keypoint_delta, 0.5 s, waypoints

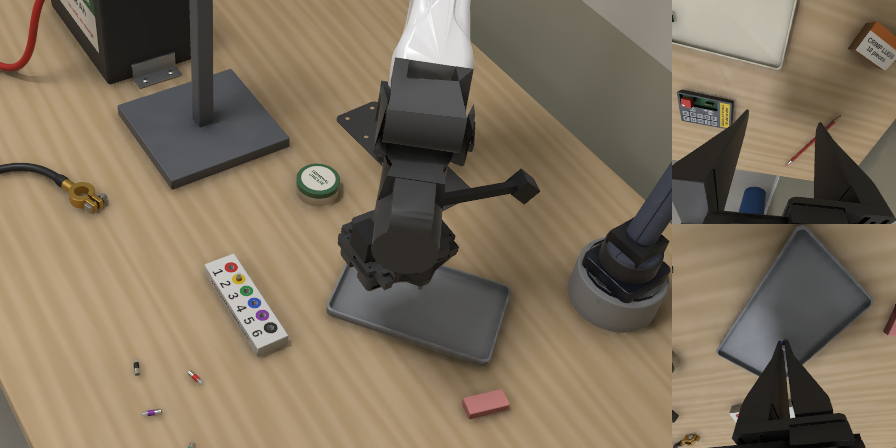R 160 800 669, -1 100 2, 51 2 -86, 4. L 233 741 221, 1 100 1, 57 0 -82, 75. Camera 849, 6 74 68, 100 -8 0

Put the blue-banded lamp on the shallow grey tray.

R500517502503500496498500504
